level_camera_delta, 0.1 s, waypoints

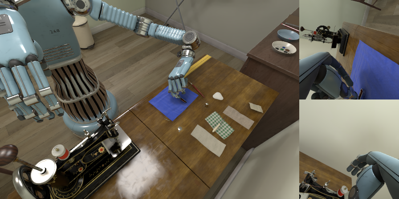R -222 256 223, 0 100 0, 47 0 -88, 108, tips 16 23 126, 25 155 127, 7 155 127, -11 156 122, -28 156 103. L 141 549 452, 43 79 -45, 73 0 69, 0, tips 17 -72 126, 17 -106 128, 7 -68 81, -9 -63 72, -20 -61 63. Camera 592, 0 80 60, 100 0 0

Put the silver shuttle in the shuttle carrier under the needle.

R499500500 L508509493487500488501t500500500i500500500m500499501r500499500l501500500
